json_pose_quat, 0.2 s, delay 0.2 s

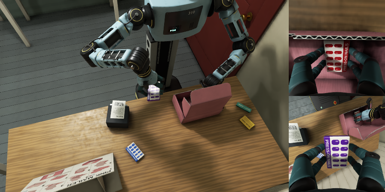R 430 -252 339, 10 29 -95, 32 90 31, 53, tips 19 -34 131, 19 35 131, -19 35 131, -19 -34 131. L 411 80 17, 1 0 -100, 1 100 0, 53, tips 19 34 131, 19 -35 131, -19 -35 131, -19 35 131. Base. Camera 893 -435 1140, -48 15 -87, 28 96 0
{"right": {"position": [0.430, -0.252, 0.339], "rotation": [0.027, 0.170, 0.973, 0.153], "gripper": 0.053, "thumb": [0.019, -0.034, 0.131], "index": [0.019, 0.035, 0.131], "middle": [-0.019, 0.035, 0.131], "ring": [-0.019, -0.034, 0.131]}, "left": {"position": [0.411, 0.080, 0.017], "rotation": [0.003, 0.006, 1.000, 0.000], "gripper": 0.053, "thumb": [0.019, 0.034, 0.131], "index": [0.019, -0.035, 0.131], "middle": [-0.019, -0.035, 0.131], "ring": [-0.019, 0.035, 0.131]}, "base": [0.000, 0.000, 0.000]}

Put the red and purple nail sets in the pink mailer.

{"right": {"position": [0.394, -0.180, 0.254], "rotation": [0.048, 0.086, 0.992, 0.076], "gripper": 0.038, "thumb": [0.019, -0.025, 0.130], "index": [0.019, 0.018, 0.128], "middle": [-0.019, 0.020, 0.129], "ring": [-0.019, -0.020, 0.128]}, "left": {"position": [0.411, 0.081, 0.024], "rotation": [0.010, 0.006, 1.000, -0.001], "gripper": 0.065, "thumb": [0.019, 0.042, 0.131], "index": [0.019, -0.043, 0.131], "middle": [-0.019, -0.042, 0.131], "ring": [-0.019, 0.042, 0.131]}}
